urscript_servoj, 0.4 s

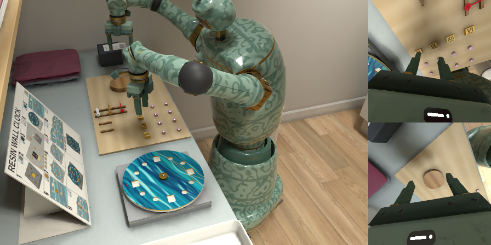R joints 145 62 -102 108 -116 129 -66, 502 -321 163, 1 0 -100, -92 40 -1, 80. L joints 144 25 -109 106 148 -96 64, 500 85 111, -1 1 -100, -60 -80 0, 44. Torso joints 129. Base. Camera 676 1110 820, -25 -76 -60, -95 31 1
servoj([2.5298, 1.0811, -1.7754, 1.8804, -2.0159, 2.2490, -1.1562]) # right
rq_move(70) # right
servoj([2.5171, 0.4383, -1.9072, 1.8505, 2.5849, -1.6677, 1.1247]) # left
rq_move(153) # left
set_torso([0.129])
set_base([0.000, 0.000, 0.0000])

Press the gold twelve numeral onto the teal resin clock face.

servoj([2.5279, 1.0802, -1.7751, 1.8789, -2.0150, 2.2472, -1.1557]) # right
servoj([2.5333, 0.2124, -1.9812, 1.7406, 2.5875, -1.5052, 1.6886]) # left
set_base([0.000, 0.000, -0.0005])
